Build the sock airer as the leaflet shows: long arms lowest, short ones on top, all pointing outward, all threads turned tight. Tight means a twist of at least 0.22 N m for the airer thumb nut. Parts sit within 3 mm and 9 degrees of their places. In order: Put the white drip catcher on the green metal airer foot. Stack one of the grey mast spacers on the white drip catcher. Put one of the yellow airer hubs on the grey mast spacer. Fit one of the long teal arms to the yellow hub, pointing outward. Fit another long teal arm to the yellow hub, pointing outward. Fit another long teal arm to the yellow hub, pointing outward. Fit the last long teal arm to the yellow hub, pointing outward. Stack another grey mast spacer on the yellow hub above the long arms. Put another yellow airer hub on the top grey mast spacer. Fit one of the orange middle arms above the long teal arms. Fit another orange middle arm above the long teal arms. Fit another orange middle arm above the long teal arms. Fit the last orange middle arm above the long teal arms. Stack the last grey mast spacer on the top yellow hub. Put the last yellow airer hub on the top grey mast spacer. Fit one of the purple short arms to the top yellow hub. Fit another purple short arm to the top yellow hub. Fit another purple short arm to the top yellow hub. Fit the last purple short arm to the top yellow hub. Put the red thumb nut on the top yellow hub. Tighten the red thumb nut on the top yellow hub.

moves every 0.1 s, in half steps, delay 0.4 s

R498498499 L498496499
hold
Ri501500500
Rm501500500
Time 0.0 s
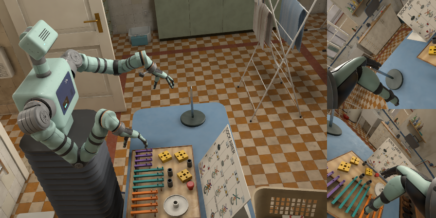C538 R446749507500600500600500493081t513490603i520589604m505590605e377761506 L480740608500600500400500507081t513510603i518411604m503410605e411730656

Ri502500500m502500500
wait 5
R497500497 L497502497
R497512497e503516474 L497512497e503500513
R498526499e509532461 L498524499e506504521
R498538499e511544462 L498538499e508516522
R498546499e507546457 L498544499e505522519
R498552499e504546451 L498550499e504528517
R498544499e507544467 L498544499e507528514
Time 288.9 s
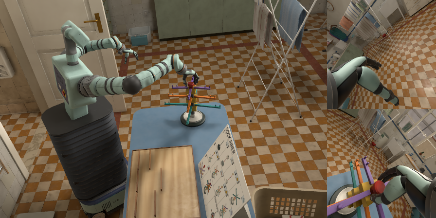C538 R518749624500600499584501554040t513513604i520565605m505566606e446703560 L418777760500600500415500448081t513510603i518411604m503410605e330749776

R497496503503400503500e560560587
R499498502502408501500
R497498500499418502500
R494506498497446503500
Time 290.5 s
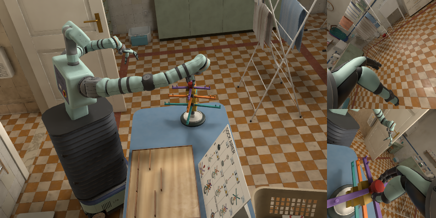C538 R519749624500600500456500590028t512519604i520560605m505559604e462719592 L418777760500600500415500448081t513510603i518411604m503410605e330749776

R494496501500582500500t504522494i499490498m500492498
R496496499501598498500t504519496i499492499m500495499
R494496501501602498500t504514497i499494499m500497499
R495496503503602500500t504510498i499496499m500498499
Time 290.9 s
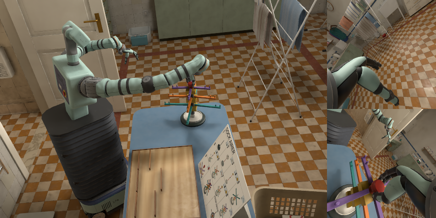C538 R519749624500600500468500595028t511518604i520559605m505558604e461723583 L418777760500600500415500448081t513510603i518411604m503410605e330749776

R495498503503602500500t504507499i500497500m500499500
R495498503501600498500t504508499
R493498505501600498500t504513498i499494499m500496500
R495498506503602500500t505516496i499492498m500494498
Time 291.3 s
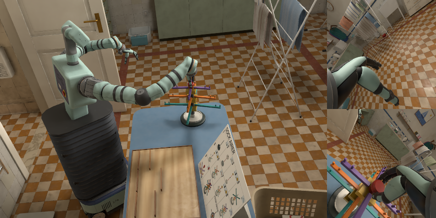C538 R519749623500600499539501592029t511518604i520560605m505559604e452723563 L418777760500600500415500448081t513510603i518411604m503410605e330749776

R496498505501602498500t505515497
R496498505500602500500t506515497i499492498m500493498
R498496506500602500500
R498496506498602499500t506516496i499491498
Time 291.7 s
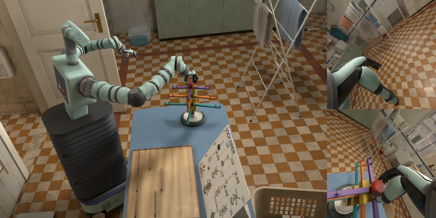C538 R519749623500600500592500540029t510518604i520560606m505560605e449717560 L418777760500600500415500448081t513510603i518411604m503410605e330749776

R498498506498602499500e533474582
R498498506497602500500
R498498506497600500500e520450598 Le503500500
R499500507497588500500e507436594 Le503498500
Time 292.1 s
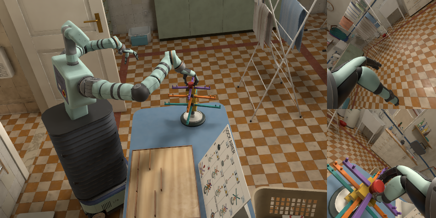C538 R519749623499600501594501465029t510518604i520560605m505559605e456716571 L418777760500600500415500448081t513510603i518411604m503410605e330749776

R498500506497572500500e493422599
R499500504499564502500i498489498m500491498e487430606
R502496501500552497500t502507499i499494499m500495499
R502496501501528496500t499499500i500499500m500499500
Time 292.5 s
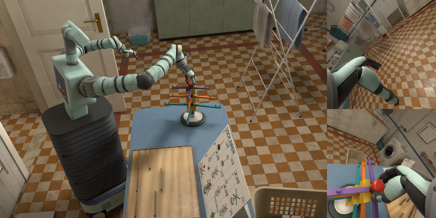C538 R518749623499600500538500408029t511519604i520561605m505560605e459705590 L417777760500600500415500448081t513510603i518411604m503410605e330749776

R502496501501504498500t499498500i501500500m500501500e494492516
R500498500500486500500t500498500i500501500m500501500e496492499
R500498500500460500500t500498500i500501500m500501500
R498498499500426500500t500497500i500502499m500502499
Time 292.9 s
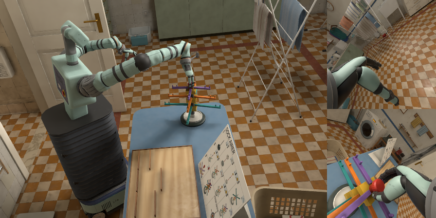C538 R518749624500600500503500400030t511519604i520562606m505561605e457694605 L417777761500600500415500448081t513510603i518411604m503410605e330749776

R496496499501404498500t500496500i500503500m500502499
R496494499503400500500t500497500i500502500
R497496497502400501500m501501500
R500498497500398500500
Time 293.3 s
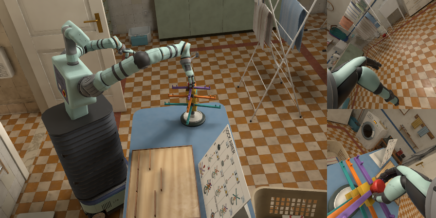C538 R519749624500600499525499403034t511517604i521564606m504564606e455692597 L418777761500600500415500448081t513510603i518411604m503410605e330749776

R500498497501398498500
R498498499503400500500t501499500
R497498497502398501500
R498498496502398501500i499500500
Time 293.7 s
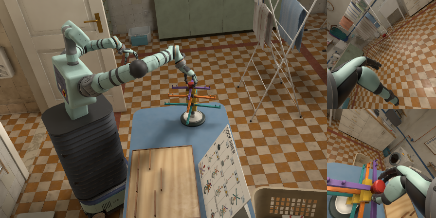C538 R518749624500600499585500448039t511514604i521566605m505565605e451695575 L417777760500600500415500448081t513510603i518411604m503410605e330749776

R500498497503400500500t501499501
R500498497503400500500
R500498497502400501500e515516513
R501498498503400503500
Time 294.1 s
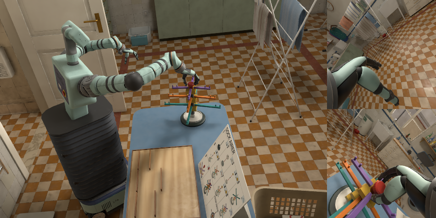C538 R518749624500600499597501523040t512513604i521566605m505566605e446701562 L418777760500600500415500448081t513510603i518411604m503410605e330749776

R499496502503398503500
R497496503502398501500e553544568
R497494503502402501500e558562590
R497498500500410503500e559570614
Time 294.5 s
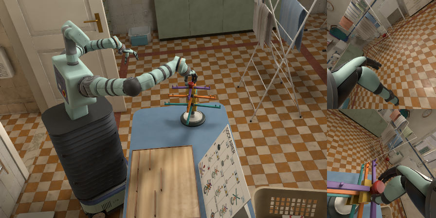C538 R519749623501600499555501584041t512512605i520566605m505566605e448705563 L418777760500600500415500448081t513510603i518411604m503410605e330749776

R497504497500422503500
R496510499499454504500
R492506504497484503500
hold
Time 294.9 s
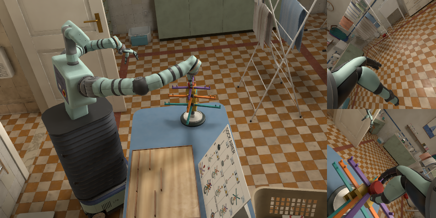C538 R519747624501600501475500597041t512513605i520566605m505566605e459716580 L418777760500600500415500448081t513510603i518411604m503410605e330749776

Rt500504500i500497500m500498501
Rt500506500i500495500m500496501
Rm500495500
Rt500501500i500495500m500494500
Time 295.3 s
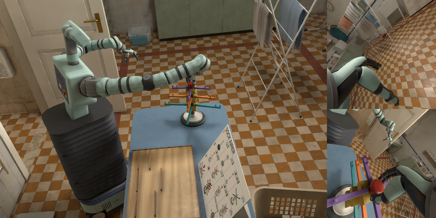C538 R519749624500600501456499590041t512513605i520566605m505566605e462719591 L418777760500600500415500448081t513510603i518411604m503410605e330749776

Rt501508498i500498499m500497498
Rt502520495i499493498m500493497
Rt503530490i499488497m500489496
Ri499488497m500490496
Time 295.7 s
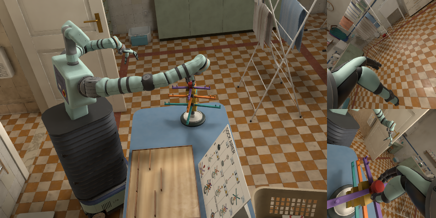C538 R519749624500600500456500590033t513516605i520562605m505562606e462719592 L418777760500600500415500448081t513510603i518411604m503410605e330749776

Rt502529490i499486496m500488496
Rt502527491i499487497m499489496
Rt502524492i498488497m499490497
R493496502500502500500t502520494i498491498m500493498
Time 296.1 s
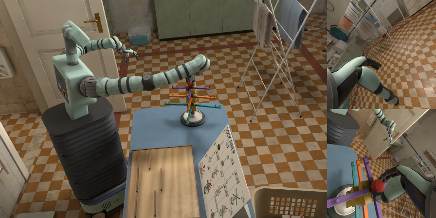C538 R519749624500600500456500590028t513518604i520560605m505559604e462719592 L418777760500600500415500448081t513510603i518411604m503410605e330749776

R493496502500510500500t501518496i499492499m500494499
R495496503500526500500t501516497i499493499m500495499e494526464
R496496502500558500500t501515497i499494499m500495499
R496496499500586500500t502514497i499496499m500497499e468534395
R496496499501598498500t502512497i499497499m500498499
R496496502501602498500t503511498
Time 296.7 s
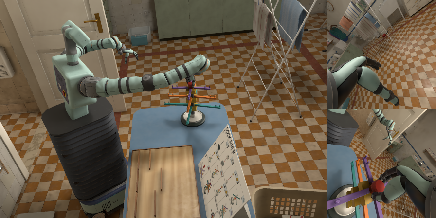C538 R519749624499600500461500592029t512517604i520560605m505559605e462721587 L418777760500600500415500448081t513510603i518411604m503410605e330749776

R496496502501602498500t503512498
R495496503501600498500t504517497i499493499m500494499
R495496503501602498500t504520495i499492498m500493498
R496496505503602500500i499491498
